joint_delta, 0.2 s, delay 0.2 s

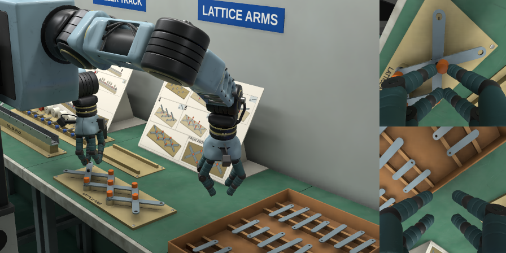R joints 45 99 -75 127 79 -55 -111, 326 -367 131, 9 11 -99, -79 62 0, 24, tips 18 -20 131, 19 20 131, -19 20 131, -19 -20 131. L joints 64 43 -108 130 -132 74 133, 270 97 70, 4 -5 -100, 80 60 0, 10, tips 19 12 131, 19 -14 131, -19 -4 130, -19 7 130. Torso joints 791. Base. Camera -491 -1167 662, 63 70 -32, 74 -67 1

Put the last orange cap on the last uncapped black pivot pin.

R500500500500501501499501t500501500i500500500m500499500r500500500 L492473507488499507515490t500497499i500507498m500505498r500495498 B500500500
